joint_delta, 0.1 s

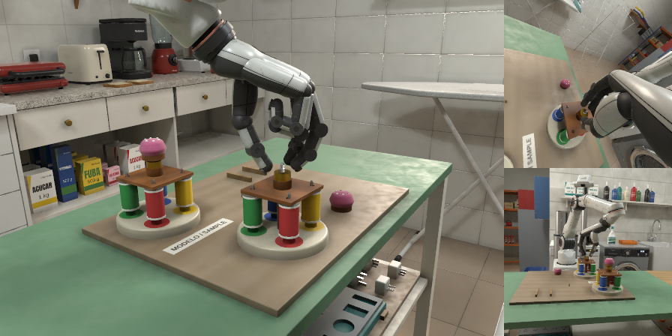R joints -22 24 82 -78 148 93, 511 93 149, -6 -7 -100, -67 -74 9, 24, tips 17 43 175, 34 87 177, 8 91 178, -14 60 81, -31 59 73. Torso joints 370. Camera 157 641 339, 57 -76 -30, -81 -59 -2

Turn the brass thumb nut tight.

R500499500495504495505t503498501i500505500m501501500r500498507l501498506
